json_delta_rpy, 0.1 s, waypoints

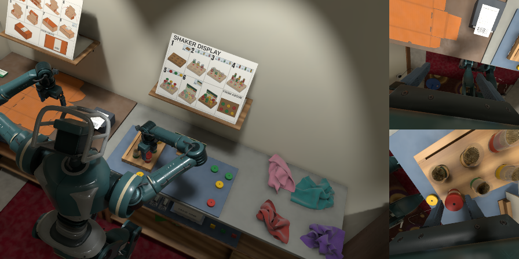R 407 -112 103, 0 0 -100, 98 -19 0, 52. L 332 361 302, 0 0 -100, 0 -100 0, 110. Base. Camera -507 -572 1566, 62 16 -77, 39 -91 12

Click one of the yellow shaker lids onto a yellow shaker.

{"right": {"position": {"x": 1.2, "y": -4.1, "z": 16.0}, "rotation": {"roll": 0.2, "pitch": 0.0, "yaw": 0.0}}, "left": {"position": {"x": 0.2, "y": -0.5, "z": -0.1}}, "base": {"forward": 0.4, "left": -0.3, "turn_left": 0.0}}
